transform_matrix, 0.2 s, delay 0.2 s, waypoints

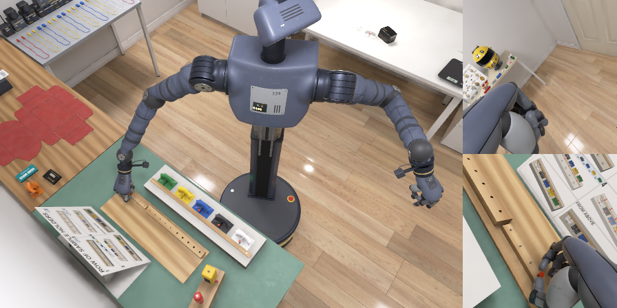R 295 -611 17, 2 -2 -100, 100 -2 3, 4, tips 17 33 106, 18 61 108, 6 43 72, -9 41 63, -21 40 58. L 301 566 343, 0 0 -100, -75 -67 0, 0, tips 21 -44 80, 18 -47 124, 6 -44 74, -10 -40 66, -22 -38 60. Base. Camera 897 37 1444, -53 -12 -84, -17 98 -3
right matrix: 0.018 1.000 0.025 0.295 1.000 -0.018 -0.020 -0.611 -0.019 0.025 -0.999 0.017; gripper: 0.004; thumb: 0.017 0.033 0.106; index: 0.018 0.061 0.108; middle: 0.006 0.043 0.072; ring: -0.009 0.041 0.063; little: -0.021 0.040 0.058
left matrix: 0.665 -0.746 0.005 0.301 -0.746 -0.665 0.000 0.566 0.004 -0.004 -1.000 0.343; gripper: 0.000; thumb: 0.021 -0.044 0.080; index: 0.018 -0.047 0.124; middle: 0.006 -0.044 0.074; ring: -0.010 -0.040 0.066; little: -0.022 -0.038 0.060
base: 0.000 0.000 0.000

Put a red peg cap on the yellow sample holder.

right matrix: 0.018 1.000 0.024 0.295 1.000 -0.018 -0.014 -0.611 -0.014 0.024 -1.000 0.041; thumb: 0.018 0.033 0.106; index: 0.018 0.060 0.108; middle: 0.006 0.043 0.074; ring: -0.010 0.041 0.066
left matrix: 0.664 -0.748 0.005 0.302 -0.748 -0.664 0.001 0.565 0.002 -0.004 -1.000 0.343; thumb: 0.022 -0.044 0.080; index: 0.017 -0.049 0.125; middle: 0.006 -0.043 0.075; ring: -0.010 -0.040 0.067; little: -0.023 -0.039 0.060
base: 0.000 0.000 -0.001
